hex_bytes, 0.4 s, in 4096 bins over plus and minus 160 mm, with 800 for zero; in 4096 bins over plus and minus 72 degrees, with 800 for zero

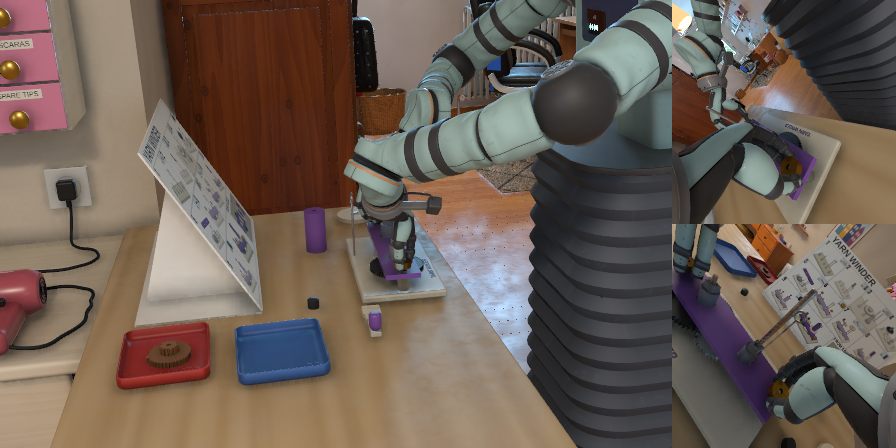R 57 469 1343, 1 100 -1, -96 1 -28, 18, tips 14 25 104, 21 55 105, 5 57 105. L 75 468 1128, 0 100 0, -24 0 -97, 18, tips 12 -24 104, 21 -56 105, 5 -55 105. Base. Camera 529, -2 34 94, 100 6 0

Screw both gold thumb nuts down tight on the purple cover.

7F88007FB7FB7FEBC0F5B8008008008008008008008008007FC8028018077F8BC3F38800800800800800800800800800800800800
